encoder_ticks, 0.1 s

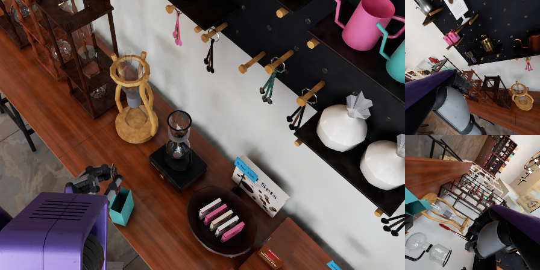R joints -48 -2 -15 125 43 21 -139, 444 -324 409, 73 -68 -5, 68 73 6, 2, tips 26 67 218, 42 95 219, 11 96 219, -17 75 98, -39 73 89. L joints 111 8 -60 89 71 -117 72, 663 -19 1074, 0 0 -100, -100 0 0, 168, tips 26 19 216, 37 -182 218, 7 -183 219, -22 -184 213, -49 -181 180. Torso joints 788. Camera -84 -546 1674, 49 -6 -87, 3 -100 8
1500,2026,1879,3476,2536,2285,464,2,26,67,218,42,95,219,11,96,219,-17,75,98,-39,73,89,3316,2140,1371,3061,2860,719,2869,168,26,19,216,37,-182,218,7,-183,219,-22,-184,213,-49,-181,180,788

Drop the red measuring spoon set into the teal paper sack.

1509,2054,1855,3449,2575,2324,437,0,28,78,215,40,88,217,11,90,216,-18,75,97,-38,72,89,3317,2140,1371,3062,2860,719,2869,168,26,19,216,37,-182,218,7,-183,219,-22,-184,213,-49,-181,180,788
